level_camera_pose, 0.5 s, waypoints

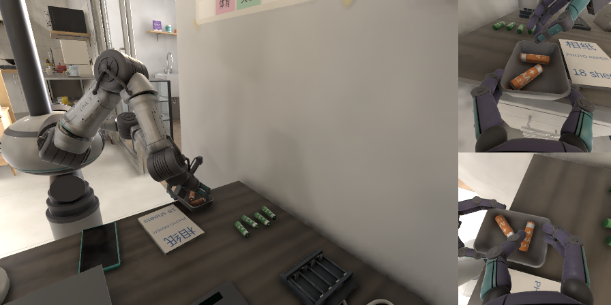R -64 331 537, 35 74 57, 86 -1 -52, 20, tips 0 -16 96, 8 15 96, -8 16 96. L -114 363 588, 67 32 -67, -71 0 -71, 67, tips 0 39 97, 8 -40 97, -8 -37 97. Camera 381, 1 37 93, 100 -4 0
R484583384535574557586499448020t500500500i500500500m500500500 L471591397567532433429500429067t500500500i500500500m500500500

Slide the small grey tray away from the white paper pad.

R487583380545579542568500426020 L471591397567532433429500429052t500491501i500511501m500509501
